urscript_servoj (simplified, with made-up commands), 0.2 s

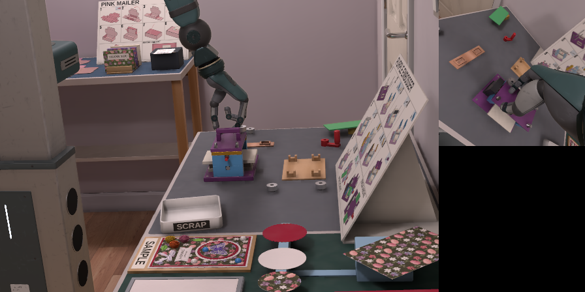R joints 83 43 118 -3 0, 128 -456 105, -3 27 -96, 12 -96 -27, 16, tips 15 24 124, 15 67 125, 6 43 74. Torso joints 755. Base. Camera -1552 -801 591, 93 20 -30, 19 -98 -8
servoj([1.4532, 0.7545, 2.0641, -0.0512, -0.0029])
rq_move(213)
set_thumb([0.015, 0.024, 0.124])
set_index([0.015, 0.067, 0.125])
set_middle([0.006, 0.043, 0.074])
set_torso([0.755])
set_base([0.000, 0.000, 0.0000])

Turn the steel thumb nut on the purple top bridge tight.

servoj([1.4157, 0.7608, 2.0507, -0.0380, -0.0015])
set_thumb([0.015, 0.025, 0.124])
set_middle([0.006, 0.044, 0.074])
